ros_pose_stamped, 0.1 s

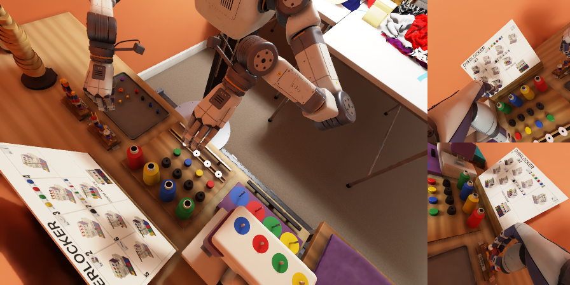R 582 -16 933, 0 0 -100, 77 64 0, 11, tips 15 33 124, 25 59 126, 6 59 125, -10 41 59, -21 41 54. L 500 291 1074, 0 0 -100, -100 0 0, 96, tips 15 12 123, 21 -106 124, 4 -106 125, -13 -107 122, -28 -104 102. Base. Camera 790 448 1550, -50 -19 -85, -65 73 22
right_pose: {position: {x: 0.5822, y: -0.0161, z: 0.9326}, orientation: {x: -0.425, y: -0.905, z: 0.001, w: 0.002}}
right_gripper: {position: 0.0109}
right_thumb: {thumb_x: 0.0148, thumb_y: 0.0328, thumb_z: 0.1245}
right_index: {index_x: 0.0245, index_y: 0.0586, index_z: 0.1256}
right_middle: {middle_x: 0.0060, middle_y: 0.0588, middle_z: 0.1249}
right_ring: {ring_x: -0.0099, ring_y: 0.0411, ring_z: 0.0594}
right_little: {little_x: -0.0214, little_y: 0.0408, little_z: 0.0535}
left_pose: {position: {x: 0.5004, y: 0.2908, z: 1.0736}, orientation: {x: -0.707, y: 0.707, z: 0.001, w: 0.000}}
left_gripper: {position: 0.0960}
left_thumb: {thumb_x: 0.0150, thumb_y: 0.0120, thumb_z: 0.1231}
left_index: {index_x: 0.0211, index_y: -0.1057, index_z: 0.1242}
left_middle: {middle_x: 0.0040, middle_y: -0.1062, middle_z: 0.1253}
left_ring: {ring_x: -0.0126, ring_y: -0.1069, ring_z: 0.1215}
left_little: {little_x: -0.0282, little_y: -0.1044, little_z: 0.1022}
base: {forward: 0.0000, left: 0.0000, turn_left: 0.000}

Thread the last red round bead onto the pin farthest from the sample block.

right_pose: {position: {x: 0.6208, y: -0.0004, z: 0.9266}, orientation: {x: -0.426, y: -0.905, z: -0.001, w: 0.001}}
right_gripper: {position: 0.0000}
right_thumb: {thumb_x: 0.0165, thumb_y: 0.0393, thumb_z: 0.1228}
right_index: {index_x: 0.0233, index_y: 0.0536, index_z: 0.1239}
right_middle: {middle_x: 0.0059, middle_y: 0.0562, middle_z: 0.1239}
right_ring: {ring_x: -0.0100, ring_y: 0.0413, ring_z: 0.0593}
right_little: {little_x: -0.0209, little_y: 0.0408, little_z: 0.0534}
left_pose: {position: {x: 0.5004, y: 0.2904, z: 1.0736}, orientation: {x: -0.707, y: 0.707, z: 0.000, w: 0.000}}
